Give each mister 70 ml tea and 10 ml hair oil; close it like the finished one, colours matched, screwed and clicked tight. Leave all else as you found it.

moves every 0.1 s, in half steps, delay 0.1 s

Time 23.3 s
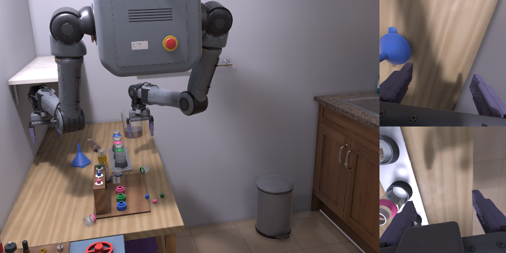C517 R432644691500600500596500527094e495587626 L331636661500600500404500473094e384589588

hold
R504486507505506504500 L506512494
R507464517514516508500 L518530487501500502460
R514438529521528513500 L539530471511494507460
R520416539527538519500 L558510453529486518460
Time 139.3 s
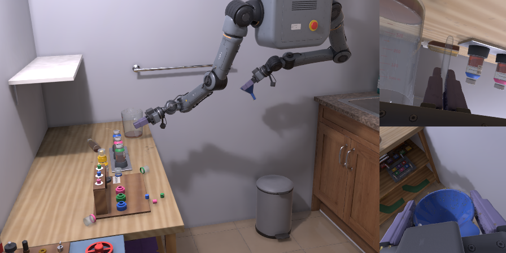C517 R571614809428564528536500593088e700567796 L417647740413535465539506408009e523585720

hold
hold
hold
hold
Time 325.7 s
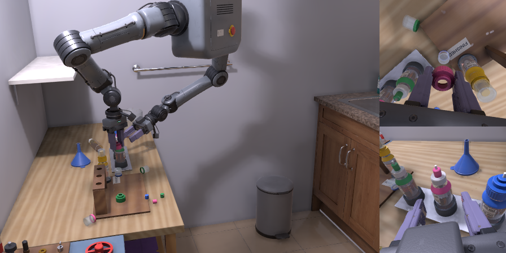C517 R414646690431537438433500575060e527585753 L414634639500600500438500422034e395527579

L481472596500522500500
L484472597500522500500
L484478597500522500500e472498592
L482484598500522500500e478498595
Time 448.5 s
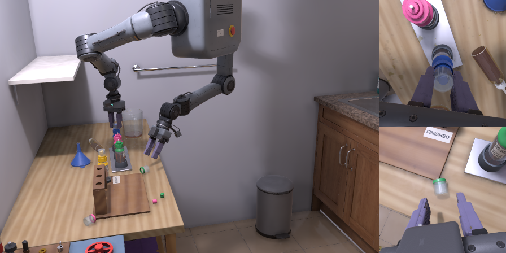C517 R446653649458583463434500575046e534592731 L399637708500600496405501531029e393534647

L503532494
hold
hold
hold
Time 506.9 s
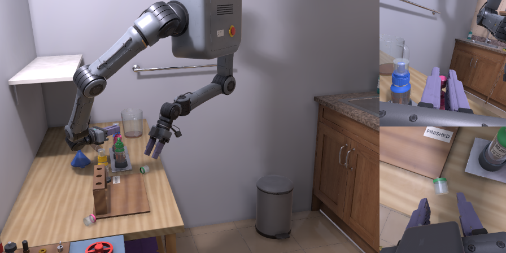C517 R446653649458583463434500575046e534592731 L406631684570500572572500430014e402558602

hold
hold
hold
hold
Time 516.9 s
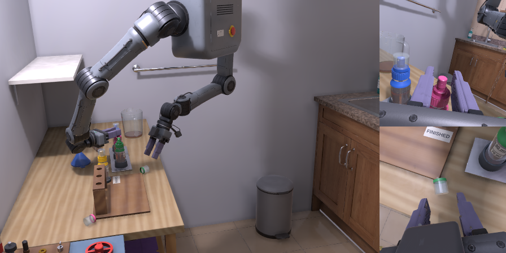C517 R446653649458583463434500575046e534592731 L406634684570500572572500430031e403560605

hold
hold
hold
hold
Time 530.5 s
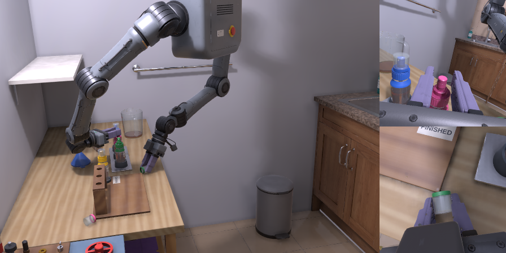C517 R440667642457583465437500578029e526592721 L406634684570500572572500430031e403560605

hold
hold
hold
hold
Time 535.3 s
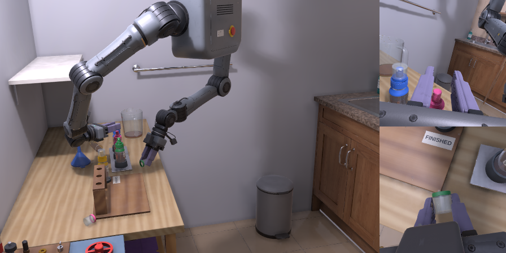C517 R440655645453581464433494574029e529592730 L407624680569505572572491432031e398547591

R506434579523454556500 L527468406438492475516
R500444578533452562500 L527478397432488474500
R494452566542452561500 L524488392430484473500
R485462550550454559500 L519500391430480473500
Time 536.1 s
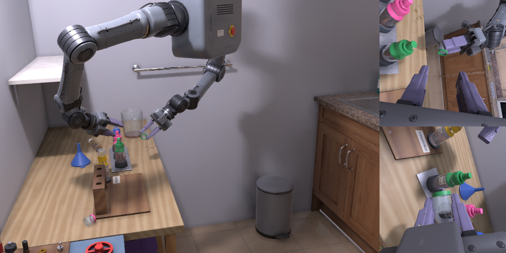C517 R436634669424553463447416490029e522580763 L416619635559551563563423503047e411518556

R465478511574466541500e448486502 L502524386435458482500
R463476503576466537500e440488492 L499522388438454484500
R459478496579468534500e435486486 L497524389439450486500
R452478484579468526500 L494524388443448489500
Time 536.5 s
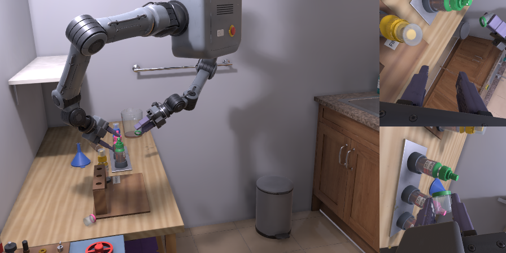C517 R429630671418547469479423440029e513577763 L416623613549569553545428553047e419513549

R443476468580468519500 L491522388445444492500
R434474452583466513500 L489524387446440494500
R434476445579466506500 L488524390450440496500
R453494458556476501500 L484524390454438501500
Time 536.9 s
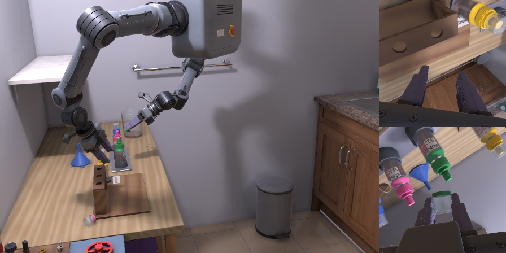C517 R415624663417552479512480403029e489571752 L414629585533587535503462592047e431506541

R476512477530486499500 L481526389458434503500
R493514492512494500500 L478530393460434507500
L472530394464436509500
L468530394467434512500
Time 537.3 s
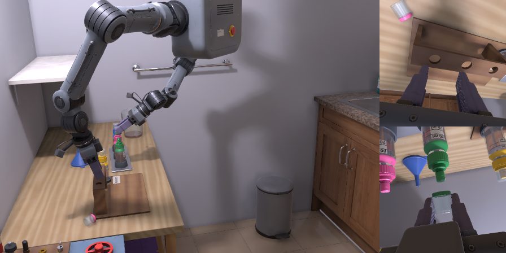C517 R410625659419556483521500402029e485569748 L410635564519596521462488592047e436503539

L468532399471436514500
L475544427479454512500
L484556456486472508500
L493556483e447528523
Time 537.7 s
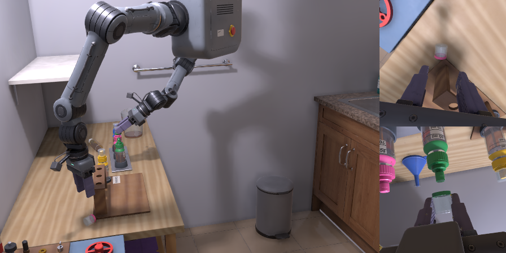C517 R410625659419556483521500402029e485569748 L403644541504600504425500566047e432507541

L501546497e452524525
L503528501500500500500
hold
hold
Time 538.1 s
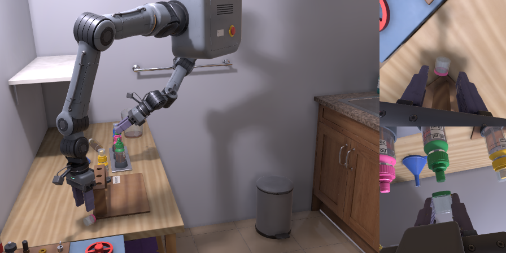C517 R410625659419556483521500402029e485569748 L403653540503600503423500563047e425511545

hold
hold
hold
hold
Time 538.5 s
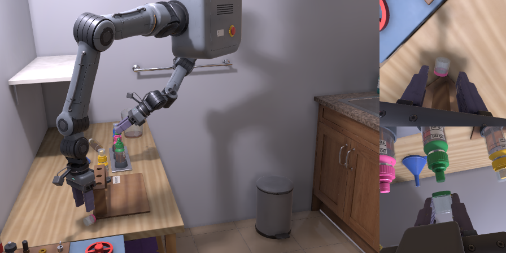C517 R410625659419556483521500402029e485569748 L403652540503600503423500563047e425511545

hold
hold
hold
hold
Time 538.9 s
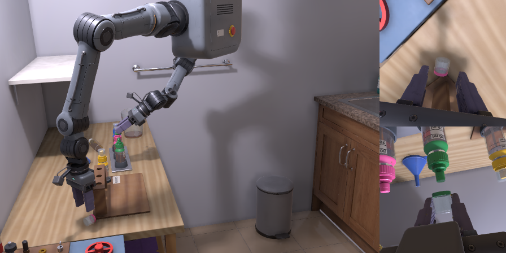C517 R410625659419556483521500402029e485569748 L403652540503600503423500564047e425511545

hold
hold
hold
hold
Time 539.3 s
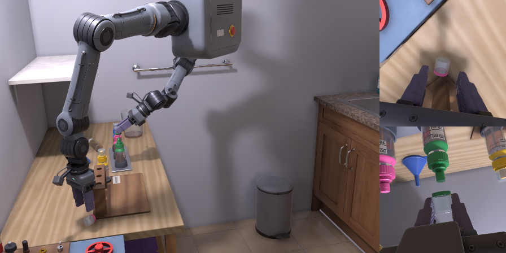C517 R410625659419556483521500402029e485569748 L403652540503600503423500564047e425511545

hold
hold
hold
hold
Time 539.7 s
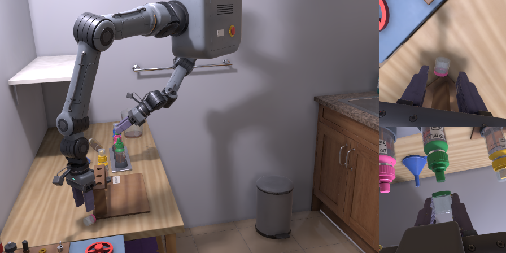C517 R410625659419556483521500402029e485569748 L403652540503600503423500564047e425511545

hold
hold
hold
hold
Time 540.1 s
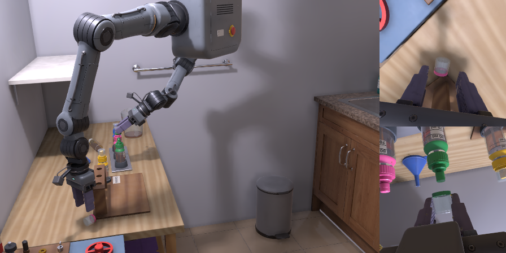C517 R410625659419556483521500402029e485569748 L403652540503600503423500564047e425511545

hold
hold
hold
hold
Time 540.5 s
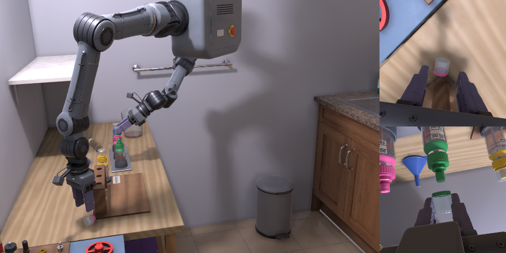C517 R410625659419556483521500402029e485569748 L403652540503600503423500564047e425511545

hold
hold
hold
hold
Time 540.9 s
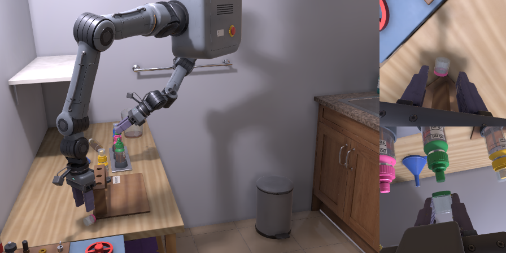C517 R410625659419556483521500402029e485569748 L403652540503600503423500564047e425511545

hold
hold
hold
hold
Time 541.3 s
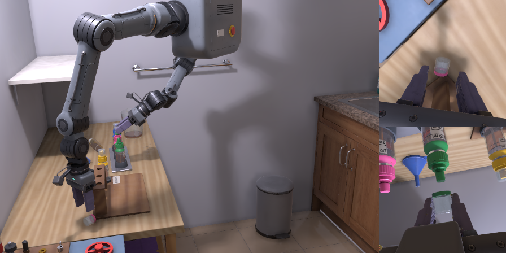C517 R410625659419556483521500402029e485569748 L403652540503600503423500564047e425511545

hold
hold
hold
hold
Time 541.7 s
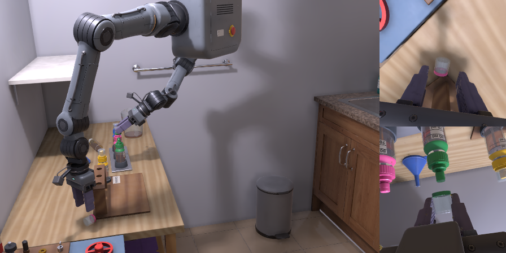C517 R410625659419556483521500402029e485569748 L403652540503600503423500564047e425511545

hold
hold
hold
hold
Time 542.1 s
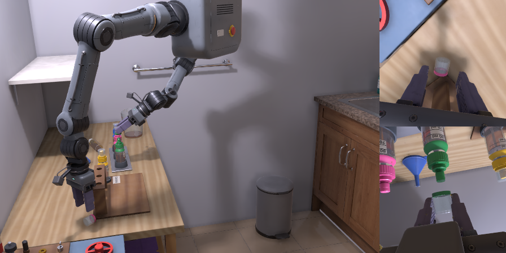C517 R410625659419556483521500402029e485569748 L403652540503600503423500564047e425511545

hold
hold
hold
hold
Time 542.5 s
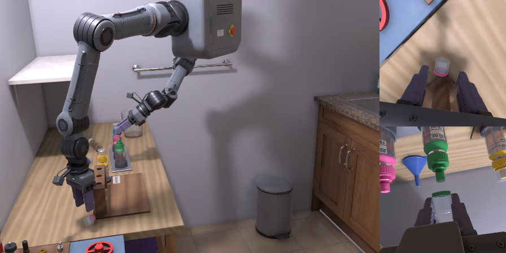C517 R410625659419556483521500402029e485569748 L403652540503600503423500564047e425511545

hold
hold
hold
hold
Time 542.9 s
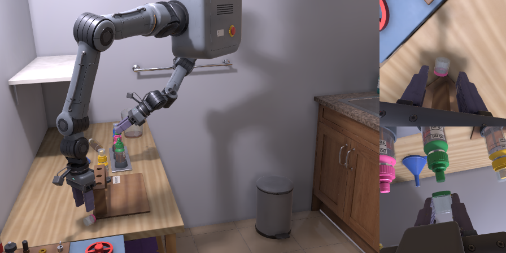C517 R410625659419556483521500402029e485569748 L403652540503600503423500564047e425511545

hold
hold
hold
hold
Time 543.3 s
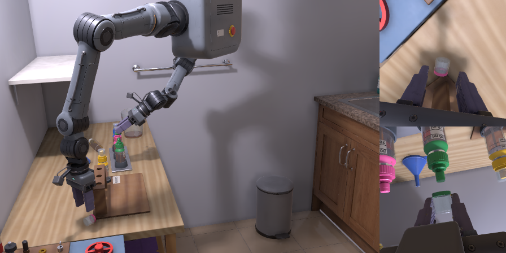C517 R410625659419556483521500402029e485569748 L403652540503600503423500564047e425511545

hold
hold
hold
hold
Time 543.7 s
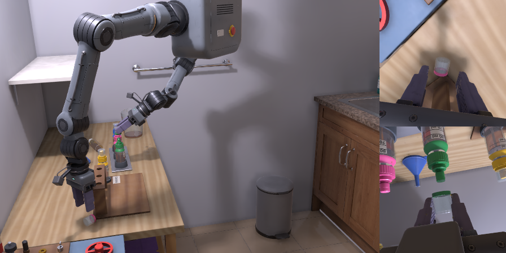C517 R410625659419556483521500402029e485569748 L403652540503600503423500564047e425511545

hold
hold
hold
hold
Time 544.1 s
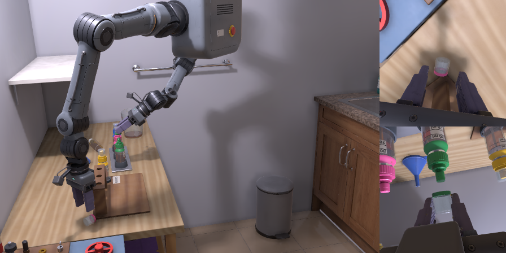C517 R410625659419556483521500402029e485569748 L403652540503600503423500564047e425511545

hold
hold
hold
hold
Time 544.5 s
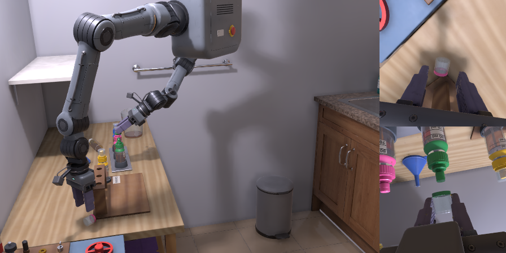C517 R410625659419556483521500402029e485569748 L403652540503600503423500564047e425511545

hold
hold
hold
hold
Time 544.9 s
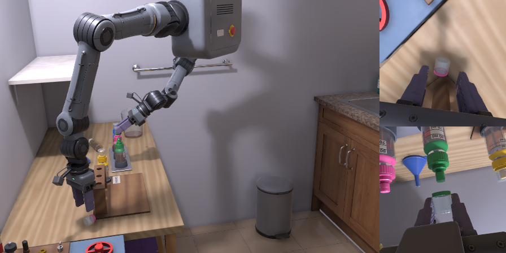C517 R410625659419556483521500402029e485569748 L403652540503600503423500564047e425511545

hold
hold
hold
hold
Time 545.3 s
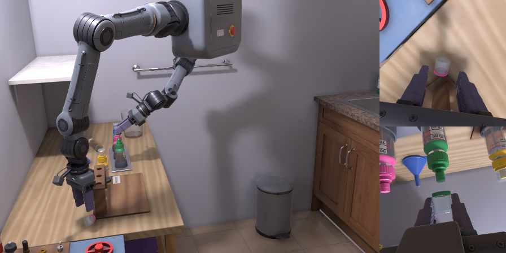C517 R410625659419556483521500402029e485569748 L403652540503600503423500564047e425511545

hold
hold
hold
hold
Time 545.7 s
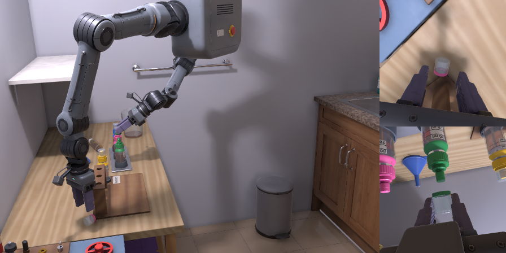C517 R410625659419556483521500402029e485569748 L403652540503600503423500564047e425511545

hold
hold
hold
hold
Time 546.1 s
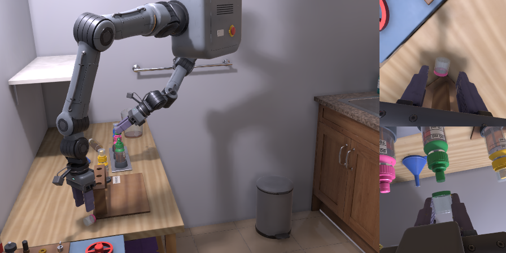C517 R410625659419556483521500402029e485569748 L403652540503600503423500564047e425511545

hold
hold
hold
hold
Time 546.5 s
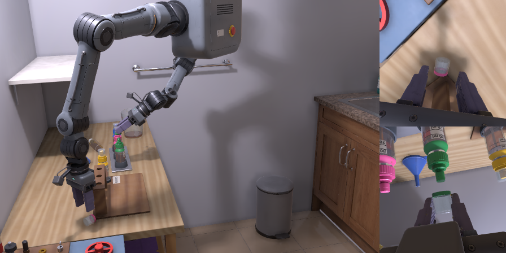C517 R410625659419556483521500402029e485569748 L403652540503600503423500564047e425511545

hold
hold
hold
hold
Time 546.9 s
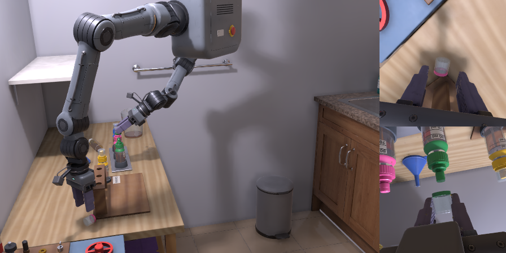C517 R410625659419556483521500402029e485569748 L403652540503600503423500564047e425511545

hold
hold
hold
hold
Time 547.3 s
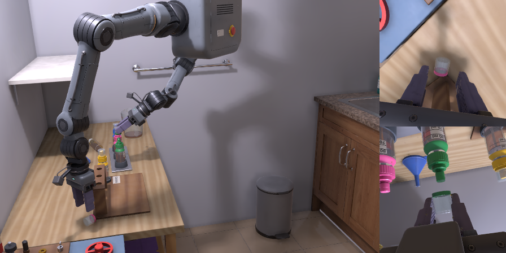C517 R410625659419556483521500402029e485569748 L403652540503600503423500564047e425511545

hold
hold
hold
R501508497501500497500
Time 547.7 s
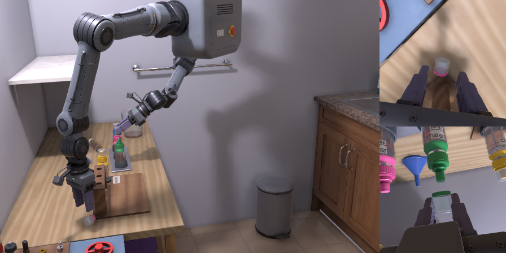C517 R410625659419556483521500402029e485569748 L403652540503600503423500564047e425511545

R502516495502500495500
R502522495
R502524499
R501524502
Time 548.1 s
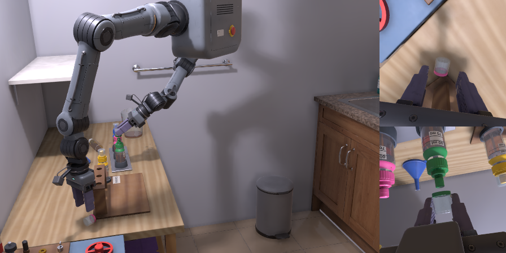C517 R410629658420558483521500402029e486571746 L403652540503600503423500563047e425511545

R500524500
R499524498
R502522499
R500518500
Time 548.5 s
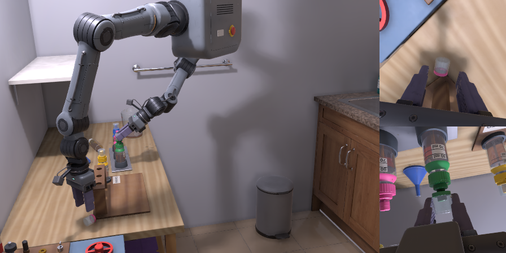C517 R410634658420558483521500402029e486572744 L403652540503600503423500563047e425511545

R500516500
R500516500
R503520501
R504520502
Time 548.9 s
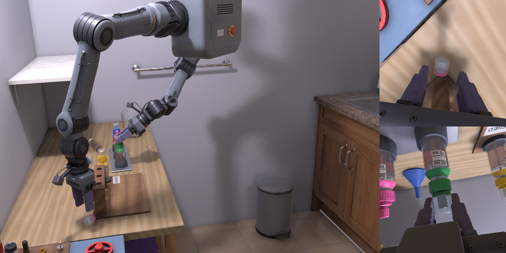C517 R410636658419557483521500402029e486572743 L402652540503600503423500563047e425511545

hold
L503500501
hold
hold
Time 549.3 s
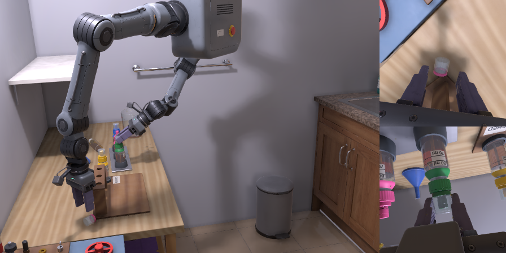C517 R410636658419556483521499402029e486573743 L403652541503600503423500564047e425511545

hold
hold
hold
hold
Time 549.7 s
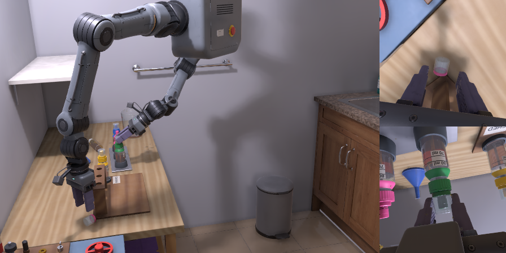C517 R410636658419556483521499402029e486573743 L403652541503600503423500564047e425511545

R504512502
R504502502
R504494502
R501486502
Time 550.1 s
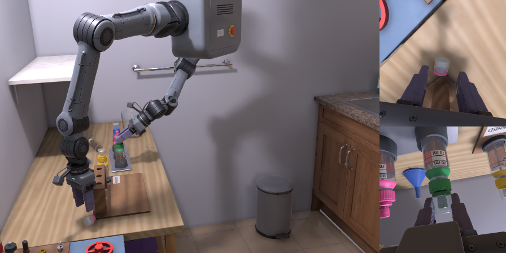C517 R410636658420557483521500402029e486572743 L403653541503600503423500564047e425511545

R498488501
hold
hold
hold
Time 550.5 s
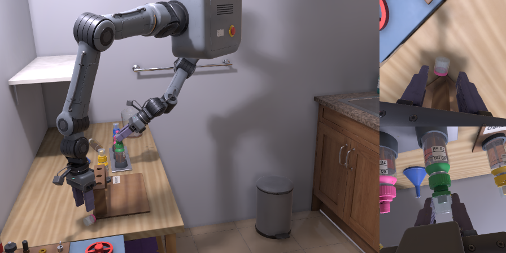C517 R410634658420558483521500402029e486572744 L403652541503600503423500563047e425511544

hold
hold
hold
hold
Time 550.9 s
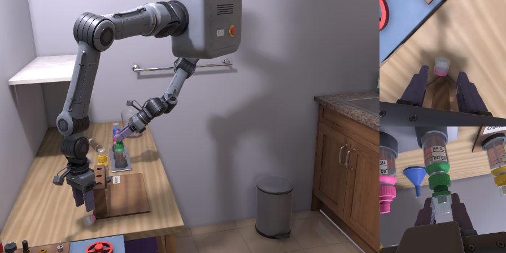C517 R410634658420558483521500402029e486572744 L403652541503600503423500563047e425511545

hold
hold
hold
hold
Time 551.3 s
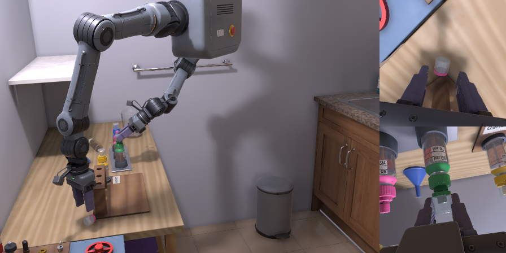C517 R410634658420558483521500402029e486572744 L403652541503600503423500563047e425511545

hold
hold
hold
hold
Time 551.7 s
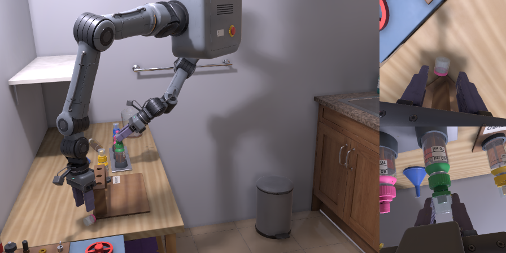C517 R410634658420558483521500402029e486572744 L403652541503600503423500563047e425511545

hold
hold
hold
hold
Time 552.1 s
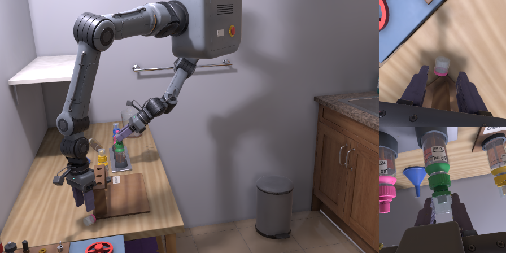C517 R410634658420558483521500402029e486572744 L403652541503600503423500564047e425511545

hold
hold
hold
hold
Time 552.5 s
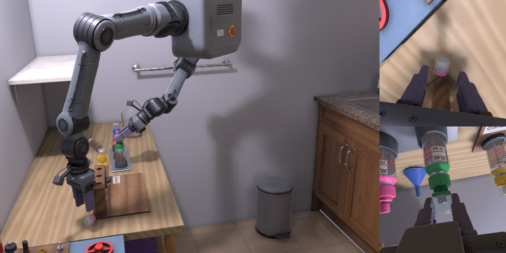C517 R410634658420558483521500402029e486572744 L403652541503600503423500563047e425511545

hold
hold
hold
hold
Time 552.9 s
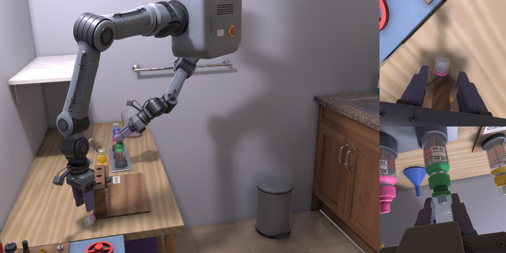C517 R410634658420558483521500402029e486572744 L403652541503600503423500563047e425511545

hold
hold
hold
hold
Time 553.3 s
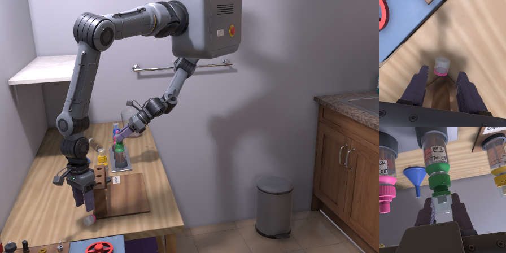C517 R410634658420558483521500402029e486572744 L403652541503600503423500563047e425511545

hold
hold
hold
hold
